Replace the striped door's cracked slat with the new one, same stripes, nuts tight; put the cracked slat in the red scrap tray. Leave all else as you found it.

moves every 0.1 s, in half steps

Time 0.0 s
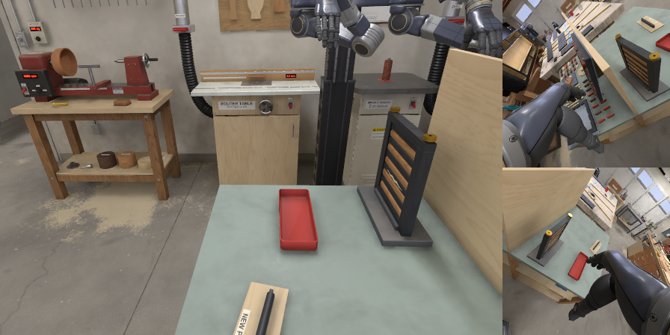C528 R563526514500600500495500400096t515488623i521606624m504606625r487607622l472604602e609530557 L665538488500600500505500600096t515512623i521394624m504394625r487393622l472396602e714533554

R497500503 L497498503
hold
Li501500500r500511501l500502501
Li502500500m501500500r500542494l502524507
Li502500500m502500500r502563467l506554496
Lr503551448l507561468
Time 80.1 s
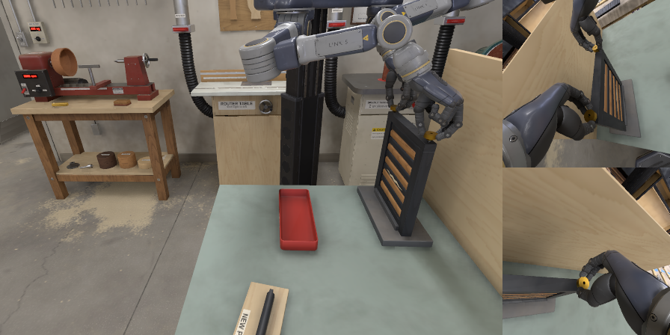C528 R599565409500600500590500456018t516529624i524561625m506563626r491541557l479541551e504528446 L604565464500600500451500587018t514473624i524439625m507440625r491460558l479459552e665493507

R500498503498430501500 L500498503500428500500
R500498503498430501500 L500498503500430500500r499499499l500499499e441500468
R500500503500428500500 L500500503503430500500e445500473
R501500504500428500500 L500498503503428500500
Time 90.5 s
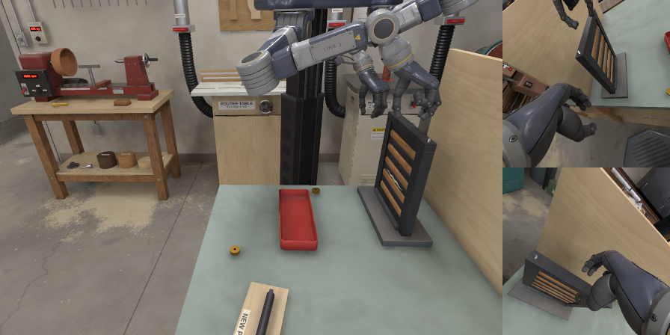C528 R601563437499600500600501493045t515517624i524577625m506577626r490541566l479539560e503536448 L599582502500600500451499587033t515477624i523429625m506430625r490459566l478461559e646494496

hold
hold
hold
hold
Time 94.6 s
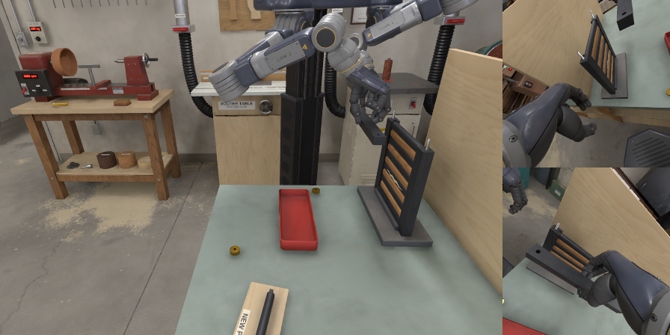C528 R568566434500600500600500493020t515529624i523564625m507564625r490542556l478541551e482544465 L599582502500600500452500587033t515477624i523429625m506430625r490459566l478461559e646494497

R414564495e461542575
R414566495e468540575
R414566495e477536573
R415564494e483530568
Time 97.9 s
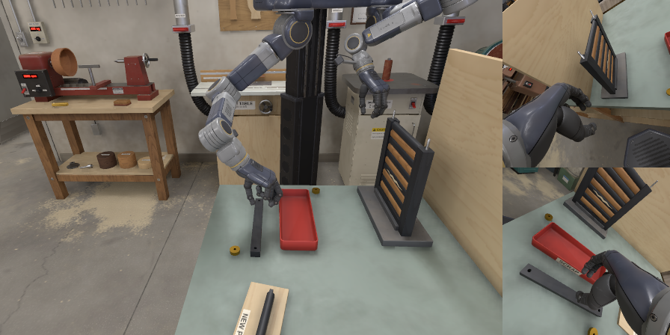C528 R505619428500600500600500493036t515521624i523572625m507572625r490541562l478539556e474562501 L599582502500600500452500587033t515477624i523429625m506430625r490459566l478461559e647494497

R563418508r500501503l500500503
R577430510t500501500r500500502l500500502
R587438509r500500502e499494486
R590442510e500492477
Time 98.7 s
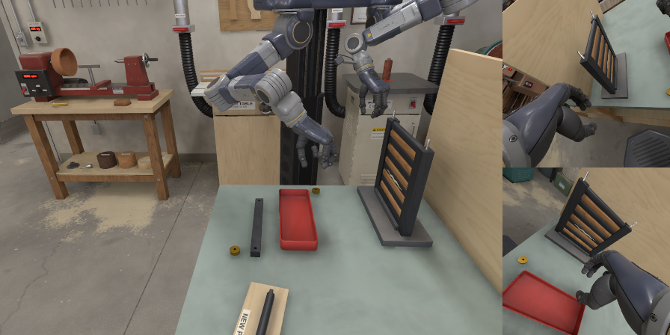C528 R541592431499600500600501493036t515521624i523572625m507572625r490540566l479540559e474559493 L599582502500600500451500587033t515477624i523429625m506430625r490459566l478461559e647494497

R591446511
R591444511e517478435
R591444511e520472430
R591446511e528470426
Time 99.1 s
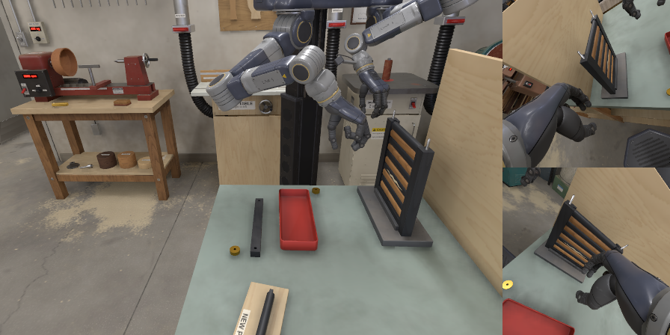C528 R561580433499600500600501493036t515521624i523572625m507572625r490540566l479540559e478555479 L599582502500600500451500587033t515477624i523429625m506430625r490459566l478461559e646494497

R593448513
R594450511
R597458512
R600468512e563470431
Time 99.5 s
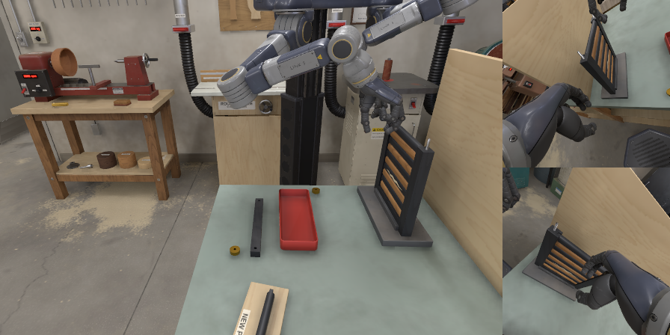C528 R579571435499600500600501493036t515521624i523572625m507572625r490540566l479540559e488548462 L599582502500600500452500587033t515477624i523429625m506430625r490459566l478461559e646494497

R597482512e565474440
R590492512e565482450
R570498510e555492466
R546500506e536496481
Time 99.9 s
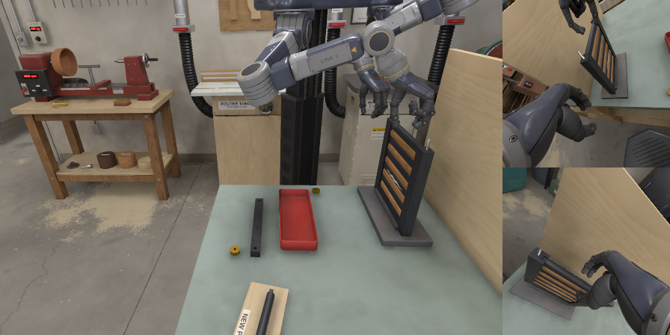C528 R600569437499600500600501493036t515521624i523572625m507572625r490540566l479540559e502543451 L600582502500600500452500587033t515477624i523429625m506430625r490459566l478461559e646494497

R522502505e517498492
R507500505
hold
hold
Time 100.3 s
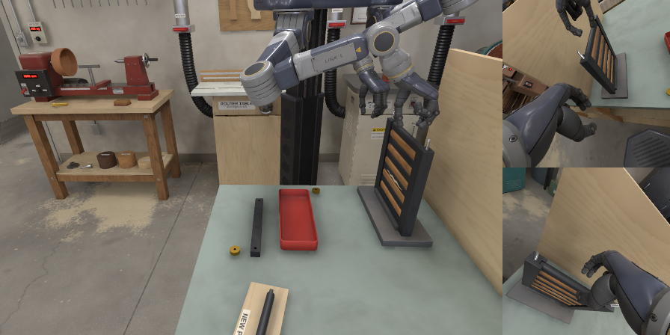C528 R601569437499600500600501493036t515521624i523572625m507572625r490540566l479540559e504543450 L599582502500600500452500587033t515477624i523429625m506430625r490459566l478461559e646494497

R500516503t500504500i500497500m500496500
R500532503t500505500i500496500
R500536503m500496500
R500532503t500504500i500496500m500495500
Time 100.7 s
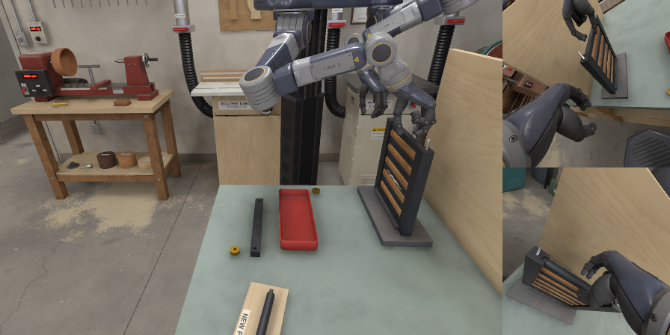C528 R601576437499600500600501493027t515526624i523568625m507568625r490540566l479540559e503546452 L599582502500600500451500587033t515477624i523429625m506430625r490459566l478461559e646494497

R500518503t500504500i500496500
Rt500504500i500496500m500495500
Rt500504500i500496500m500495500
Rt500504500i500496500m500495500
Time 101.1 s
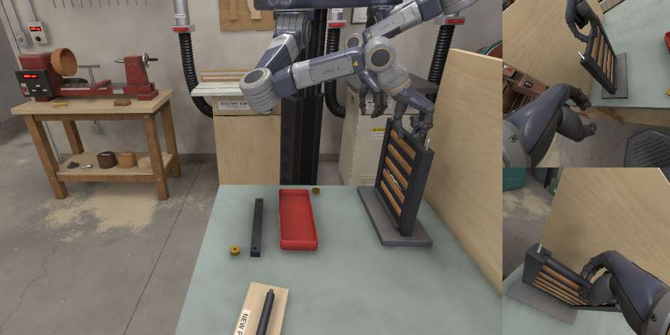C528 R601577437499600500600501493017t515531624i523563625m507562625r490540566l479540559e503548452 L599582502500600500452500587033t515477624i523429625m506430625r490459566l478461559e646494497

Rt500504500i500496500m500495500
Rt500499500i500496500m499500500
Ri500496500m500501500
Rt500504499i500499500m500497499
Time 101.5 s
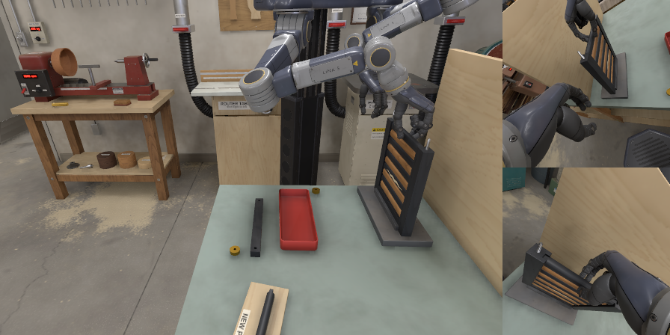C528 R601577437499600500600501493016t515530625i524560626m506561626r490540566l479540559e503548452 L599582502500600500452500587033t515477624i523429625m506430625r490459566l478461559e646494497

Rt501514497i499497499m500493498r500501498l500500499
Rt502520494i499493497m499490496r500500497l500500497
Rt502521493i499491496m499490495
Ri499490496m499488495r500500497
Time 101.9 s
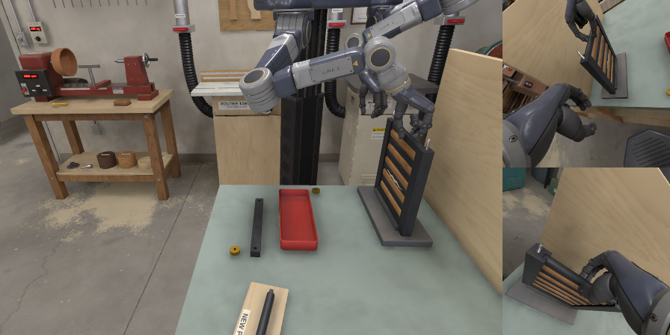C528 R601577437499600500600501493012t515533624i524560625m506560625r490540563l479540557e503548452 L599582502500600500452500587033t515477624i523429625m506430625r490459566l478461559e646494497

Rr500500497l501501498
Rl501501498
Ri498491497m499489495r500500497l501501498
Rl500500498
hold
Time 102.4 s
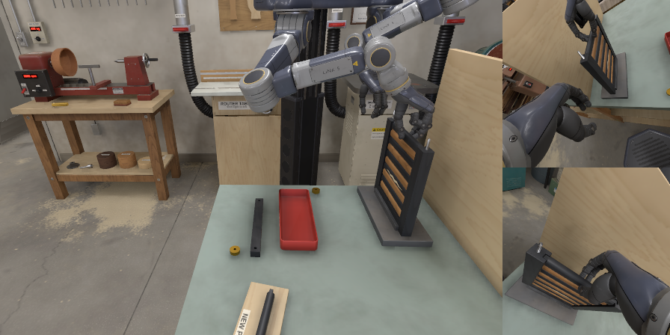C528 R601577437499600500600501493012t515533624i523560625m506559625r490540559l479541554e503548452 L599582502500600500452500587033t515477624i523429625m506430625r490459566l478461559e646494497

R501496502m500489495r500501498l500500498
R501478502
R500456503
R497436505500502500500r499501498l500501499e502464483
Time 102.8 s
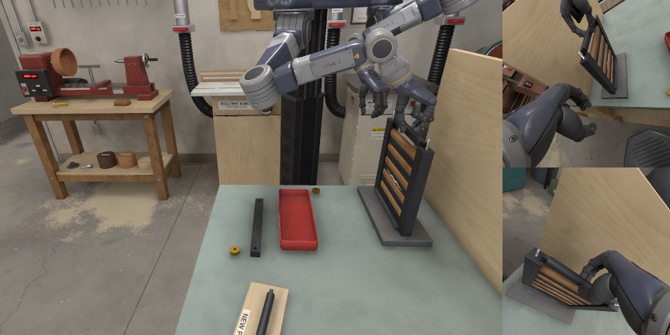C528 R601571437499600500600501493012t515533624i523559625m506559625r490541558l479541552e504546451 L599582502500600500452500587033t515477624i523429625m506430625r490459566l478461559e646494497

R487428506500504500500e493458485
R465442508500510500500
R442464508500516500500r500502499
R418482507500522500500
